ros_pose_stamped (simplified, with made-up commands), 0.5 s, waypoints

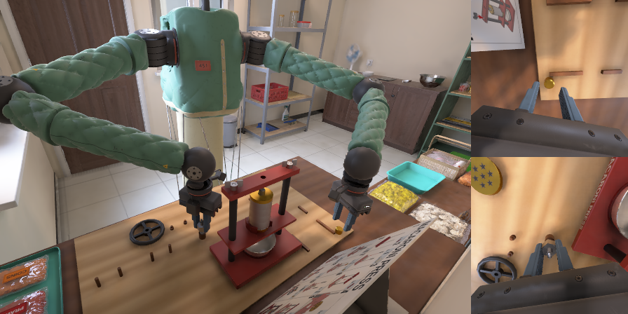R 707 -201 57, 0 0 -100, 73 68 0, 23. L 833 208 54, 0 0 -100, -100 4 0, 39. Base. Camera 1212 -306 571, -81 33 -49, 36 93 3
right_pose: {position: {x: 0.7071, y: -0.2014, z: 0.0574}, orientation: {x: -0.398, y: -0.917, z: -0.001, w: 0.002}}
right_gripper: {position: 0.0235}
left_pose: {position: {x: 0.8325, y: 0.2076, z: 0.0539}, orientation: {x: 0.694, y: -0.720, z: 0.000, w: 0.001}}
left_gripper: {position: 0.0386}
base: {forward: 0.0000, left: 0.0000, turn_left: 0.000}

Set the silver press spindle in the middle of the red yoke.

right_pose: {position: {x: 0.7186, y: -0.1866, z: 0.1418}, orientation: {x: -0.312, y: -0.950, z: -0.001, w: 0.000}}
right_gripper: {position: 0.0001}
left_pose: {position: {x: 0.8325, y: 0.2076, z: 0.0540}, orientation: {x: 0.694, y: -0.720, z: 0.000, w: 0.001}}
